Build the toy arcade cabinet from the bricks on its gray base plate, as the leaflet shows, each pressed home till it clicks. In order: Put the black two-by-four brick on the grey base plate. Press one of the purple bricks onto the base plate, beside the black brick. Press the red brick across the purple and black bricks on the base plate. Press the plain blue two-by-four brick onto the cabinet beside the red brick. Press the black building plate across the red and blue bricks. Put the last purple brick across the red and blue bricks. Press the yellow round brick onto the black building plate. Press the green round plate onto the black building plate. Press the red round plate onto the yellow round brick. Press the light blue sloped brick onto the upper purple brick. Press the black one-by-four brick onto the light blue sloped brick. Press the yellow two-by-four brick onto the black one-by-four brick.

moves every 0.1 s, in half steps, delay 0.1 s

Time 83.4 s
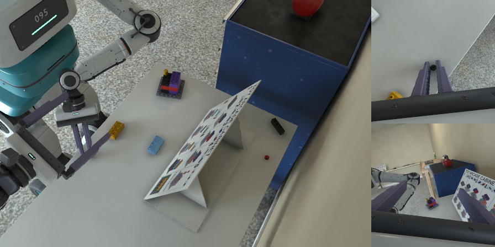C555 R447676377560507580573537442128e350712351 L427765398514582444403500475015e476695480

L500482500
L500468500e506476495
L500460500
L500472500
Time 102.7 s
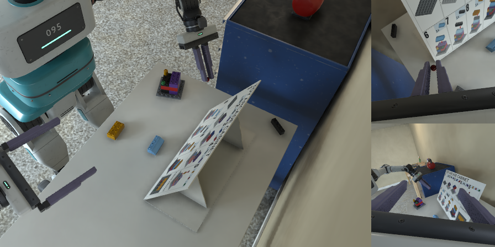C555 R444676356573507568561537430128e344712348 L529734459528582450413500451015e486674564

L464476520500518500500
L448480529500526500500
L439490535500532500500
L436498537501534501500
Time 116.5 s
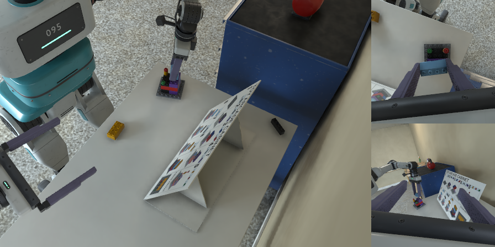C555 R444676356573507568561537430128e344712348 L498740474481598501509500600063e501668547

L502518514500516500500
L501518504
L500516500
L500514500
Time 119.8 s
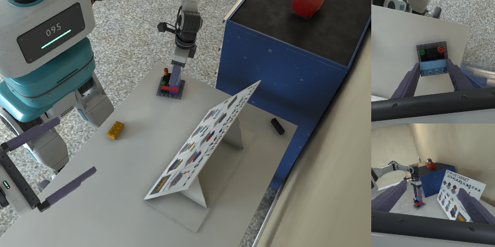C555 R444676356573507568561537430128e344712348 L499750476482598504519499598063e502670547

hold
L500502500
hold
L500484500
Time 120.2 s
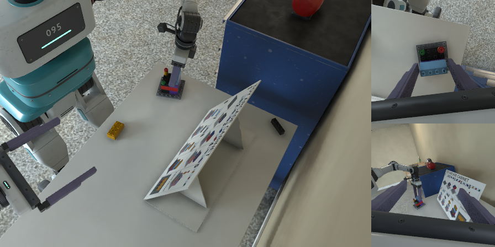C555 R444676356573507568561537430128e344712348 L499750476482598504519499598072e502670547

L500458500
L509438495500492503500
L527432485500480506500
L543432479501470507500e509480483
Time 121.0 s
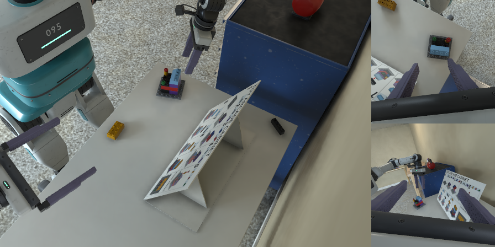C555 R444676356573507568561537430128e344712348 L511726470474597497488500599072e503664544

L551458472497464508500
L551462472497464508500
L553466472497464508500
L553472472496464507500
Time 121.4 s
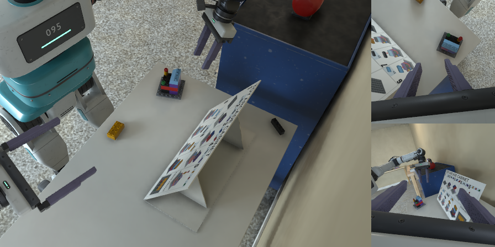C555 R444676356573507568561537430128e344712348 L522717464469594487461500592047e506662538

L552478474497464506500
L552482471497464506500
L553488469494462505500e506490480
L555492471493462504500
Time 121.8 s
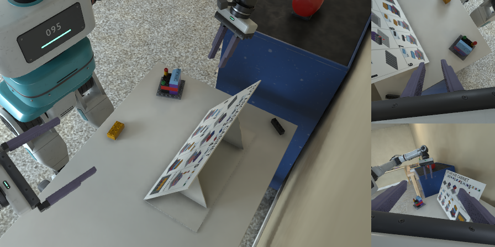C555 R444676356573507568561537430128e344712348 L534712457469592476437499577040e508660533

L555496474493464504500
L555504474491464505500
L556510472493464504500
L555514471493464504500
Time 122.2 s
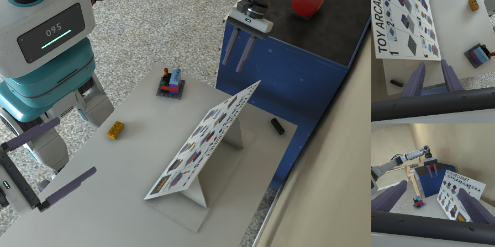C555 R444676356573507568561537430128e344712348 L546712451474589463417499556040e510660529

L555518471491462503500
L558526471491462503500
L559532472491464503500
L558536474492464500500
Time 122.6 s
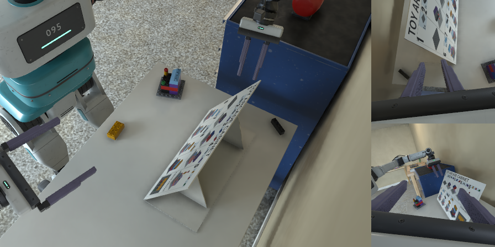C555 R444676356573507568561537430128e344712348 L557716446482586453406499534040e511662525

L558540474492462500500
L559546475492462500500e506512486
L560552474492464500500
L560558474490464498500
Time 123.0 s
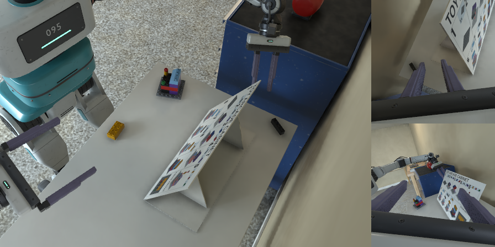C555 R444676356573507568561537430128e344712348 L572726439498583444400499503040e512666522

L559564475490462498500
L560570477492462497500
L559576475490464495500
L553578478492468497500
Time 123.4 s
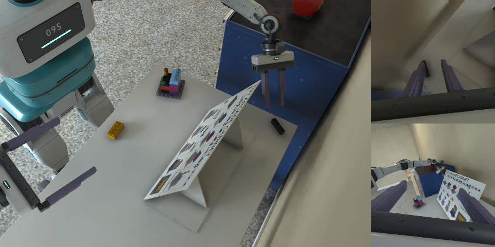C555 R444676356573507568561537430128e344712348 L585741434515579440403499475040e514672516

L544578483494472497500
L529562490496482496500
L512538495
L504516499
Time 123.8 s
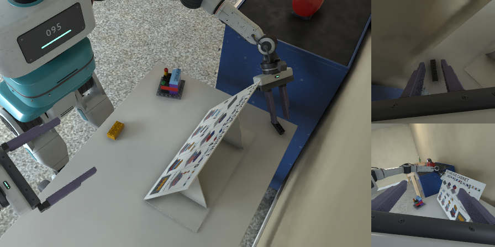C555 R444676356573507568561537430128e344712348 L593756431527576440409500459040e514682509

L500506500
hold
hold
hold
L499520499
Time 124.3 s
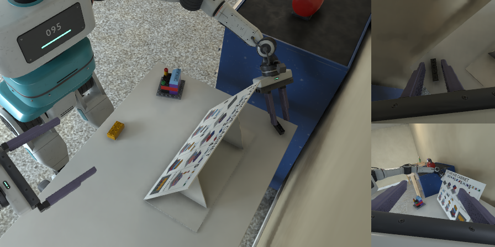C555 R444676356573507568561537430128e344712348 L593757431527575440409500459040e514683508

L500538497
L500536497
L500522500
L500510500
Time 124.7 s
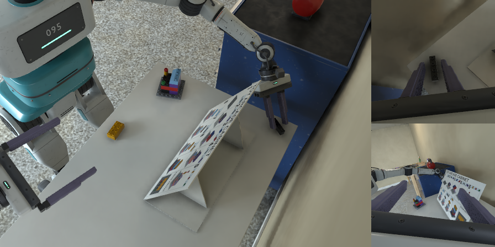C555 R444676356573507568561537430128e344712348 L593763430527576440409500459040e513687505

hold
hold
L500500500500500500460
hold
hold
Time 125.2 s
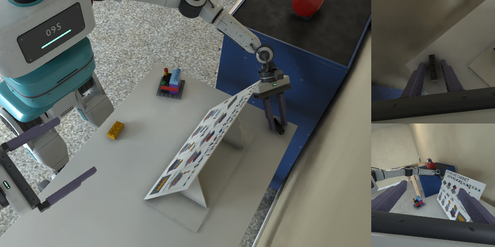C555 R444676356573507568561537430128e344712348 L593764430527575440409500459040e513688504

hold
hold
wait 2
L500494500
L500484500
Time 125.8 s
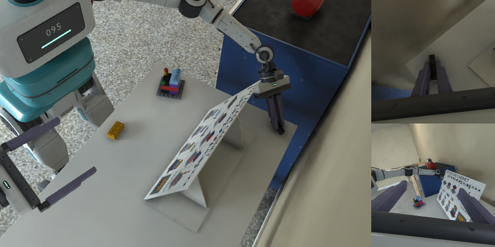C555 R444676356573507568561537430128e344712348 L593764430527575440409500459015e513688504

L501468501
L501458501
L500472500
L499490499
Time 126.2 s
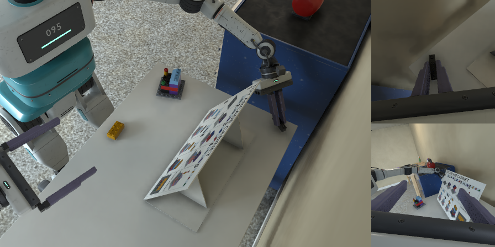C555 R444676356573507568561537430128e344712348 L593758430527575440409500459015e514684507

hold
L500500500
L499496501
L490476504500502500500
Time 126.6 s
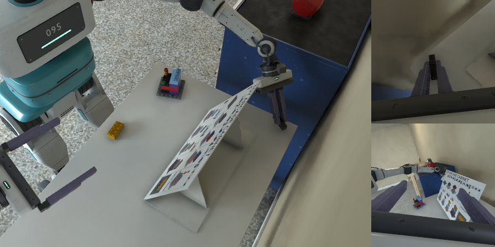C555 R444676356573507568561537430128e344712348 L593757430527575440409500459015e514683508

L477450511500504500500
L455432523500508500500
Re500500500 L435426530500514500500e487444586
L424430536500516503500
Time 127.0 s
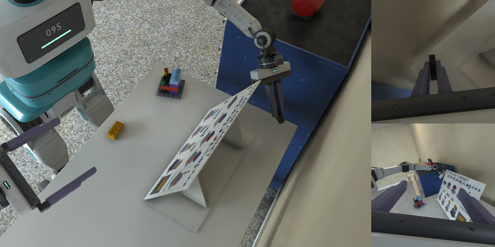C555 R444676356573507568561537430128e344712348 L588747433526575439408501462015e513676518

L417436540500518503500
L411444542500518503500
L409448544500518503500
L407456543501520501500
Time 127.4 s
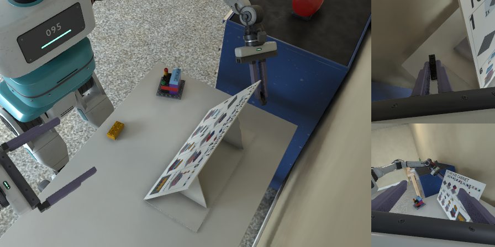C555 R444676356573507568561537430128e344712348 L570733441518575437404500473015e507668538

L402464545500522500500
L401474546499520501500
L401482549500520503500
L399492550501522501500
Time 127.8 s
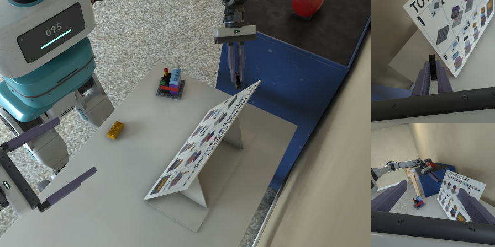C555 R444676356573507568561537430128e344712348 L549725451509575435401501487015e496670554

L396502550501522501500
L398512549500522503500e435526550
L401520549500522503500e436530543
L402528548501520501500
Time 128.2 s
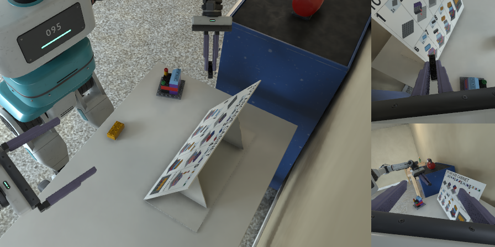C555 R444676356573507568561537430128e344712348 L526725462499575434400501502015e482674567

L404536546501520501500
L418544541501518501500
L438546530501514501500
L467536517
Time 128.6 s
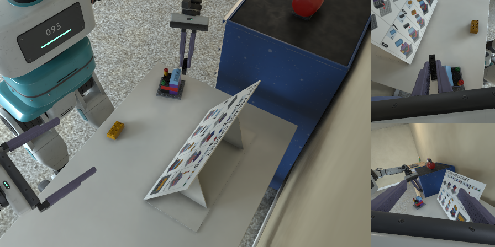C555 R444676356573507568561537430128e344711348 L508731471491575435401501515015e467679575

L490526507
L499518501
L500512500
L501508501
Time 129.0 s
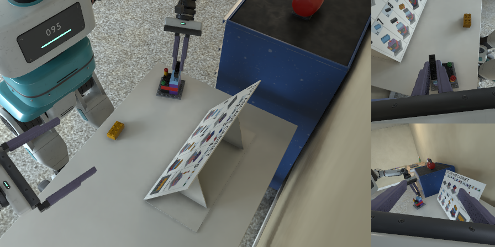C555 R444676356573507568561537430128e344711348 L502739474487576436402500519015e464678576

L501506501
L501504499
L501504499
L500502500
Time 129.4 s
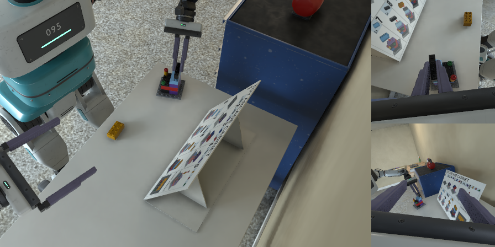C555 R444676356573507568561537430128e344711348 L502740474487576436402500519015e465678576

hold
hold
L499504501
L499508501e496510501
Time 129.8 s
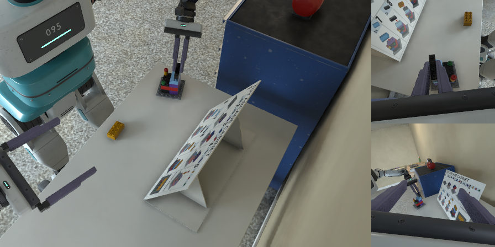C555 R444676356573507568561537430128e344711348 L502740474487576436402500519015e465678576

L499510501e497510500
L501508501
L501508501
L500510500
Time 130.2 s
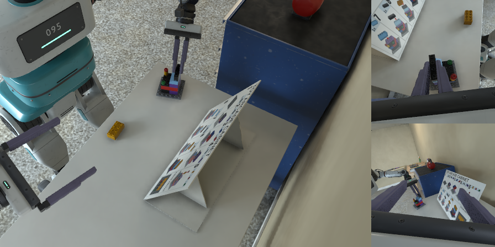C555 R444676356573507568561537430128e344711348 L502742474487576436402500519015e464679576

L499514501
L499518501
L497522500
L497524500
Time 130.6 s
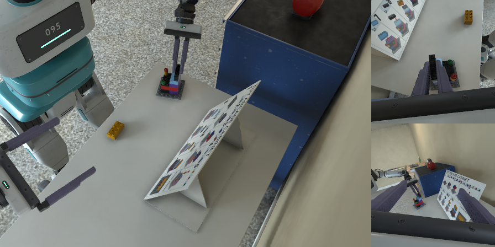C555 R444676356573507568561536430128e344711348 L502742474488575435402500519015e464679576

hold
hold
L497518500
L497514500
L497512500
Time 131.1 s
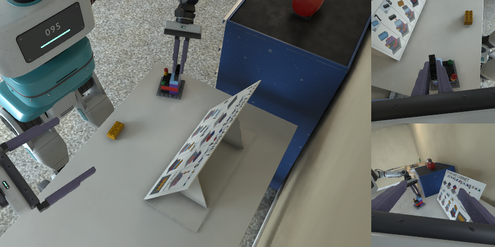C555 R444676356573507568561536430128e344712348 L502742474488575435402500519015e464679576

hold
hold
L497498500
L497486500
hold
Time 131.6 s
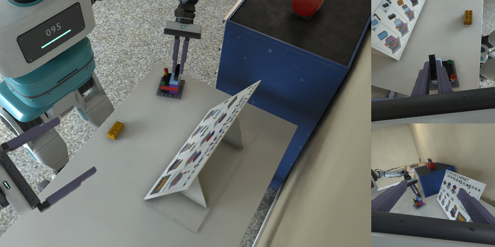C555 R444676356573507568561537430128e344712348 L502742474488576436402500519015e464679576

hold
L501502499
hold
hold
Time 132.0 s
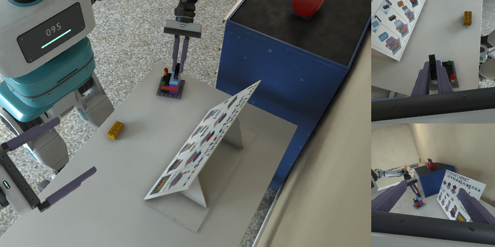C555 R444675356573507568561537430128e344711348 L502741474487576436402500519015e464679576

hold
L500502503499500499500
L500504503497500500500
L500506500
L500508500
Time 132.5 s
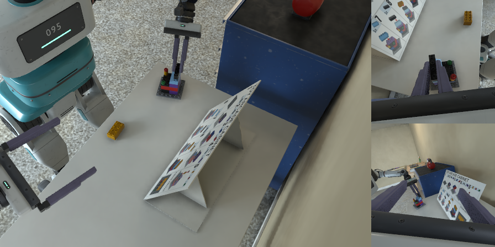C555 R444676356573507568561537430128e344711348 L501741474488575435402500519015e464679576

L500510500
L500510500
L500512500
L500514500
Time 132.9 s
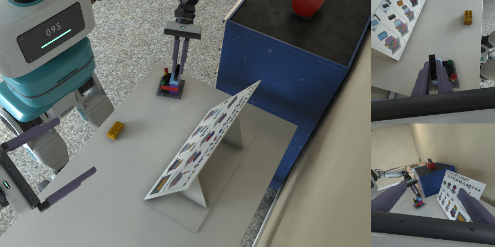C555 R444676356573507568561537430128e344711348 L502743474487575435402500519015e464679576

L500516500
L500516500
hold
hold
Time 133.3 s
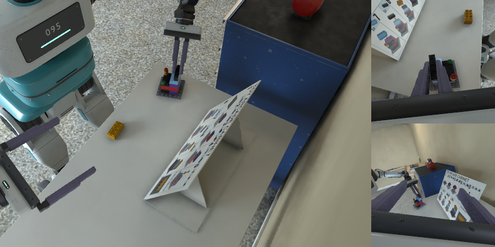C555 R444675356573507568561536430128e344711348 L502743474488575435402501519015e464679576

L500510500
L500506500
L500504500
hold
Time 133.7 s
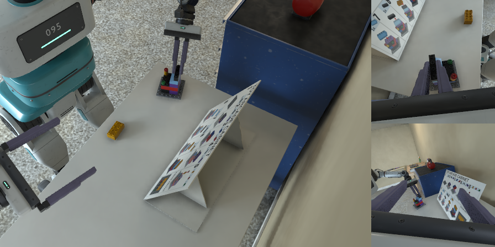C555 R444676356573507568561537430128e344712348 L502743474488575435402500519015e464679576

hold
L500504500501500499510
L500504500501500499509
hold
L500504500501500501500
hold
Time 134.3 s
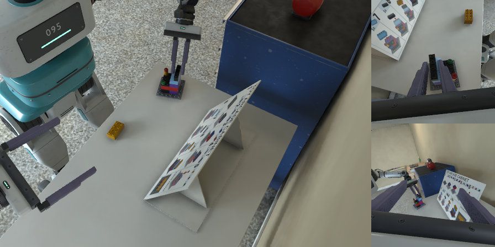C555 R444676356573507568561537430128e344712348 L502744474488575435402501519024e464679576

hold
L499486501
L499460501e490506504
L485450487501502499500e497506500
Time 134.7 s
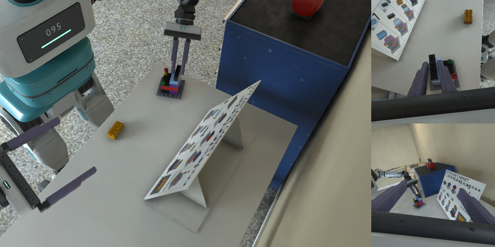C555 R444676356573507568561537430128e344711348 L502744474487575435402500519024e464679576

L459462462504506499500e517498492
L441480443507508499500e542486483
L434498435507508499500e558482474
L439510429507510499500e578484460
